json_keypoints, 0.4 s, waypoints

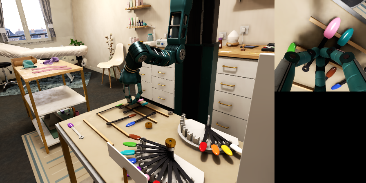R 390 -90 45, 0 0 -100, 20 98 0, 0, tips 0 -9 153, 7 4 152, -6 4 152. Base. Camera 942 424 377, -71 -61 -35, -63 77 -6
{"arm": {"points": [390.1, -90.1, 165.0, 387.6, -100.3, 45.0, 391.5, -80.7, 44.9], "thumb": [0.0, -9.0, 152.8], "index": [6.6, 3.8, 152.0], "middle": [-6.5, 3.7, 152.4]}, "base": [0.0, 0.0, 0.000]}

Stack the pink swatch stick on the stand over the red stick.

{"arm": {"points": [398.7, -81.8, 190.6, 401.4, -93.5, 70.8, 405.4, -73.9, 70.6], "thumb": [0.0, 1.1, 147.5], "index": [-3.3, -2.5, 145.0], "middle": [4.8, -3.3, 145.2]}}
